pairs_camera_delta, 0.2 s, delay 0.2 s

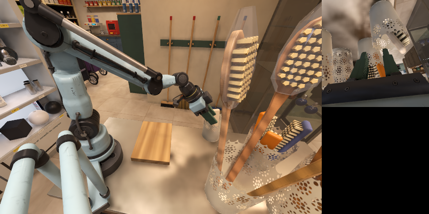R 209 42 493, 68 64 36, 21 -63 75, 35. Camera 482, 0 -81 -59

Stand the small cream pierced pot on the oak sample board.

position x=+33 y=+32 z=+15
